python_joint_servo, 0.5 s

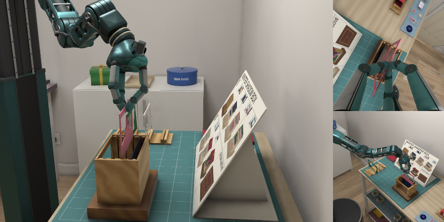R joints 35 55 57 20 -69 116, 635 -392 250, 15 -42 -90, -94 -34 0, 0, tips 0 -9 152, 5 3 150, -5 3 151. Torso joints 777. Camera 1097 -1142 503, -41 87 -29, 91 42 -1
arm.servo_j([0.612, 0.954, 0.995, 0.357, -1.213, 2.020])
arm.gripper.move(0.000)
arm.move_thumb(0.000, -0.009, 0.152)
arm.move_index(0.005, 0.003, 0.150)
arm.move_middle(-0.005, 0.003, 0.151)
torso.move(0.777)

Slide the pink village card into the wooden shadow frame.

arm.servo_j([0.611, 0.914, 0.860, 0.386, -1.050, 1.951])
arm.gripper.move(0.049)
arm.move_thumb(0.000, 0.026, 0.125)
arm.move_index(-0.030, -0.018, 0.111)
arm.move_middle(0.032, -0.018, 0.110)
